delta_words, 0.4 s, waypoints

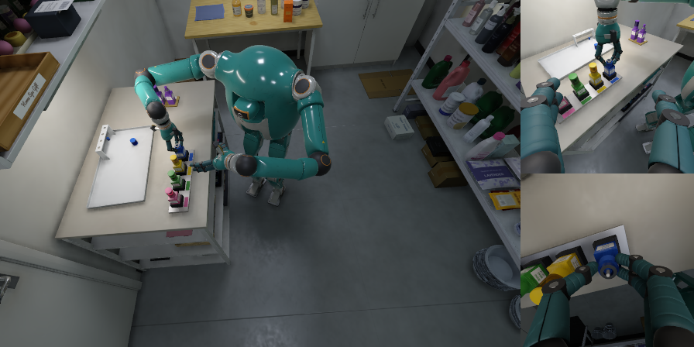R -449 914 724, 1 100 0, 19 0 98, 23, tips 0 -21 146, 12 19 147, -12 20 147. L -246 776 563, -71 47 53, 63 8 77, 126, tips 0 75 145, 12 -74 147, -12 -74 147. Base. Camera 1874, -4 85 52, 100 5 0

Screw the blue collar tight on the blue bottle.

R left 1 down 1 away 1 tipaway 1 cw 51 close 19t500533482i500476490m500473488
